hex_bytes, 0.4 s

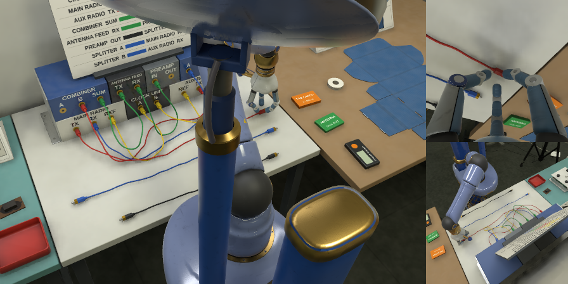R 185 989 1091, 4 100 1, 86 -4 51, 24, tips 0 -20 146, 17 10 147, -18 10 146. Base. Camera 1024, 1 73 68, 100 -2 0

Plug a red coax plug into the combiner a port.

81E7DB8CA800800800D3E800800800800800800800800800800800800
